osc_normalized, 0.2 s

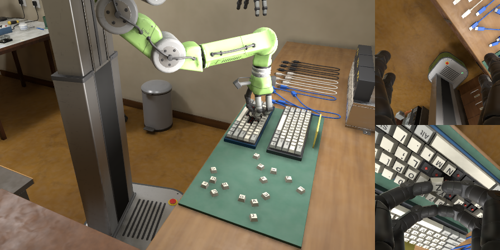R 486 23 856, 4 3 -100, -39 92 1, 10, tips 18 -13 131, 18 13 131, -18 6 130, -18 -7 130. L 424 476 1115, 0 0 -100, 56 -83 0, 126, tips 18 74 147, 18 -74 147, -18 -74 147, -18 74 147. Base. Camera 429 -938 1378, -17 84 -52, 98 20 0

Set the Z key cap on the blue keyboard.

[0.014, 0.159, 0.002, 0.005, -0.009, -0.234, 1.00, 0.000, 0.000, 0.000, 0.000, 0.000, 0.000, 0.000, 0.000, 0.000, 0.000, 0.000, 0.000, 0.000, 0.000, 0.000, 0.000, 0.000, 0.000, -1.00, 0.000, 0.000, 0.000, 0.000, 0.000, 0.000, 0.000, 0.000, 0.000, 0.000, 0.000, 0.000, 0.000, 0.000, 0.000]
